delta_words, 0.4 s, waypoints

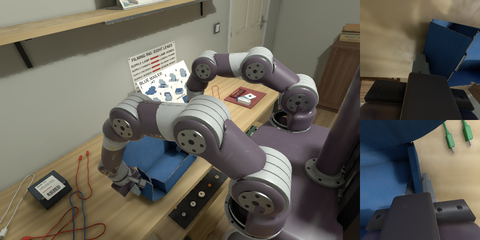R -64 728 762, -33 90 29, 58 -5 81, 15. L -238 688 485, 14 97 18, 57 -23 79, 0. Base. Camera 751, -5 58 81, 100 9 0

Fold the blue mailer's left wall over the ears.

R down 7 away 1 tipaway 3 close 15 L right 24 up 28 away 32 tipnear 1 tipleft 1 open 38 B500500500
